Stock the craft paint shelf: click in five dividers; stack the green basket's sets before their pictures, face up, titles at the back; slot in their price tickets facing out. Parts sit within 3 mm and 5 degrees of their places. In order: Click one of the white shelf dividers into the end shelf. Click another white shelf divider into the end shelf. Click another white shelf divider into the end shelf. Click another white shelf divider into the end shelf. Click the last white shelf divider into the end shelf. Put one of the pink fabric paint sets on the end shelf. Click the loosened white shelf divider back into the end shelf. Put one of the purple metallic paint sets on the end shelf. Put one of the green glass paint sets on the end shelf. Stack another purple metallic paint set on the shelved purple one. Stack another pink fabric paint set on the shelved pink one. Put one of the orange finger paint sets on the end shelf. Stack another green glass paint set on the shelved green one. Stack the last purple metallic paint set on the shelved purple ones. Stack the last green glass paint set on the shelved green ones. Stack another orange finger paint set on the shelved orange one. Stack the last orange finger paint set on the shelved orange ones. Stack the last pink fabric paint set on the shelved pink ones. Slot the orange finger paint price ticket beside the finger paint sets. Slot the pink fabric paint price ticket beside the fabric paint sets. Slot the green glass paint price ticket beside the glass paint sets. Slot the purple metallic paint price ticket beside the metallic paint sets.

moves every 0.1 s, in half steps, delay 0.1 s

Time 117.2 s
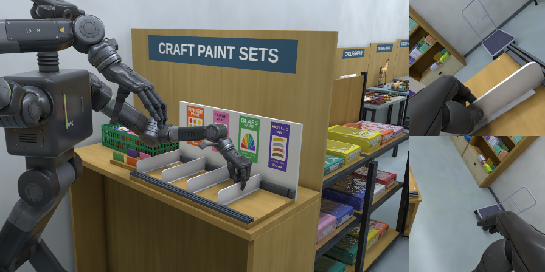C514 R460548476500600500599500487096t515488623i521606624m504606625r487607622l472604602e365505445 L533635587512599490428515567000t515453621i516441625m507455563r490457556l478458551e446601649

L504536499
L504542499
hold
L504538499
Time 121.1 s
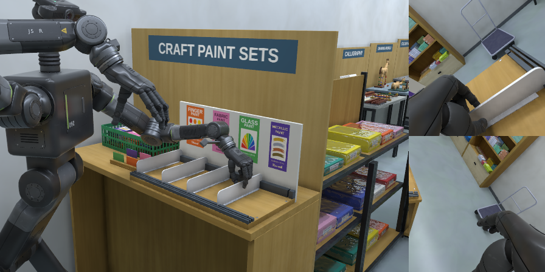C514 R461549475500600500599500487096t515488623i521606624m504606625r487607622l472604602e365505445 L534632587510599491427513567008t515470624i515437626m507456572r490459565l479460559e447600649

L498470502r500501501
L499456506m500500501
L498444514
L494430527
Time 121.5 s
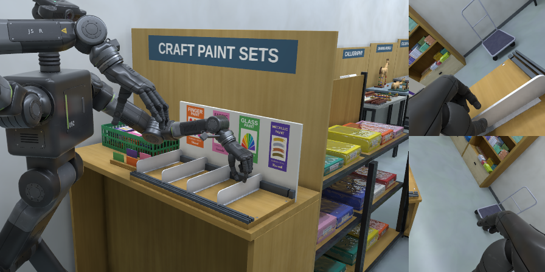C514 R461549475500600500599500487096t515488623i521606624m504606625r487607622l472604602e365505445 L533626587510599491427513567008t515470624i515437626m506457574r490460566l478460559e448598649

L490418545
L488408561502498500500
L486400577
L482396584502498502500
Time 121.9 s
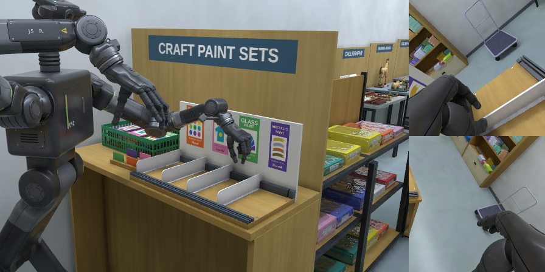C514 R461549475500600500599500487096t515488623i521606624m504606625r487607622l472604602e365505446 L532609596511599492427513567008t515470624i515437626m506457574r490460566l478460559e449593656

L482394586
L482394586502498502500
L484394585502498500500
L484394585502498500500
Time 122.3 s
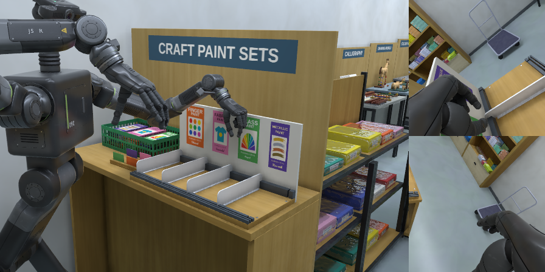C514 R461549476500600500599500487096t515488623i521606624m504606625r487607622l472604602e365505445 L528589613510599493426512566008t515470624i515437626m506457574r490460566l478460559e449584666

L484392585
L482396584502498502500
L482396584
L484394585502498500500
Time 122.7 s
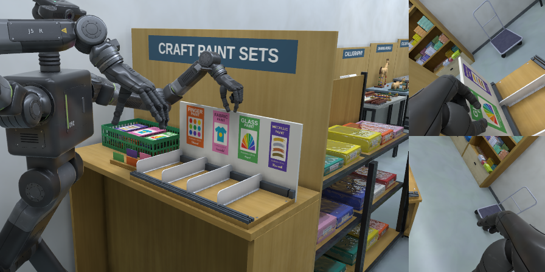C514 R461549476500600500599500487096t515488623i521606624m504606625r487607622l472604602e365505445 L525568630510599494425511565008t515470624i515437626m506457574r490460566l478460559e449573672

L484394585502498500500
L483400580504498501500
L485414569
L489432553
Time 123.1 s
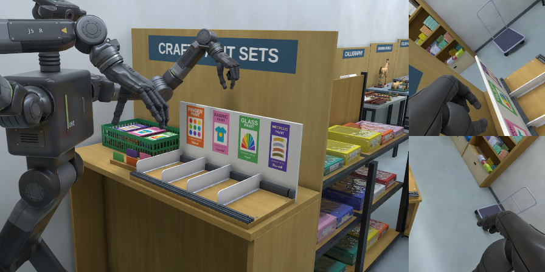C514 R461549476500600500599500487096t515488623i521606624m504606625r487607622l472604602e365505445 L522548647509599496424510565008t515470624i515437626m506457574r490460566l478460559e450560675

L493454535
L495474520
hold
hold
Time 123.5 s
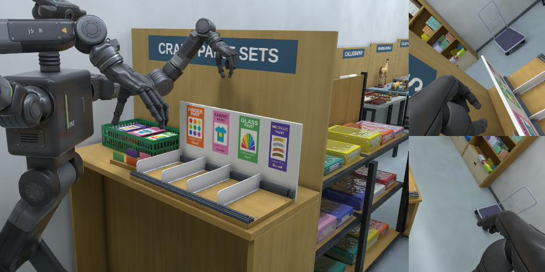C514 R461549476500600500599500487096t515488623i521606624m504606625r487607622l472604602e365505445 L521539653509599496424510565008t515470624i515437626m506457574r490460566l478460559e450552675

hold
hold
hold
L498500498
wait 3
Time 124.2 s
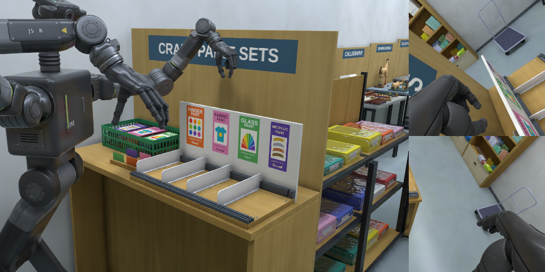C514 R461549476500600500599500487096t515488623i521606624m504606625r487607622l472604602e365505445 L521540653509599496424509565008t515470624i515437626m506457574r490460566l478460559e450552675

B500502496
B498508486
L500498500 B496517471
B495526457
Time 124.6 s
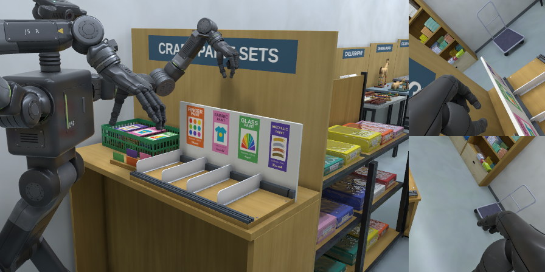C514 R458549474500600500599500484096t515488623i521606624m504606625r487607622l472604602e363505447 L523540650509600496426509567008t515470624i515437626m506457574r490460566l478460559e452552676

B494533445
B493538436
B492541430
B492543427
